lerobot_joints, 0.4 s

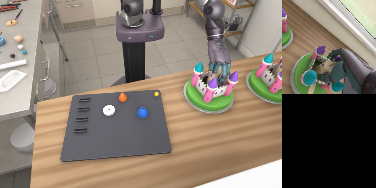R joints -49 32 -22 85 -6 31 30, 582 305 136, -1 0 -100, 99 14 0, 63, tips 15 8 125, 24 86 126, 6 86 125, -10 39 65, -21 39 59. Torso joints 657. Camera 1131 -51 678, -65 5 -76, 9 100 -1
{"j1.pos": -48.8, "j2.pos": 31.8, "j3.pos": -22.0, "j4.pos": 85.2, "j5.pos": -6.1, "j6.pos": 31.1, "j7.pos": 29.7, "grip.pos": 66, "thumb_x.pos": 15.2, "thumb_y.pos": 7.8, "thumb_z.pos": 124.7, "index_x.pos": 23.8, "index_y.pos": 85.7, "index_z.pos": 125.9, "middle_x.pos": 6.1, "middle_y.pos": 85.9, "middle_z.pos": 125.4, "ring_x.pos": -10.0, "ring_y.pos": 39.2, "ring_z.pos": 65.1, "little_x.pos": -21.2, "little_y.pos": 38.9, "little_z.pos": 58.9, "t1.pos": 657.2}

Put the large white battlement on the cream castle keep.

{"j1.pos": -48.5, "j2.pos": 29.5, "j3.pos": -21.7, "j4.pos": 82.5, "j5.pos": -6.2, "j6.pos": 35.8, "j7.pos": 28.5, "grip.pos": 65, "thumb_x.pos": 15.4, "thumb_y.pos": 8.2, "thumb_z.pos": 124.7, "index_x.pos": 23.8, "index_y.pos": 85.3, "index_z.pos": 125.9, "middle_x.pos": 6.1, "middle_y.pos": 86.2, "middle_z.pos": 125.3, "ring_x.pos": -10.0, "ring_y.pos": 40.2, "ring_z.pos": 66.1, "little_x.pos": -21.3, "little_y.pos": 39.1, "little_z.pos": 59.8, "t1.pos": 657.2}
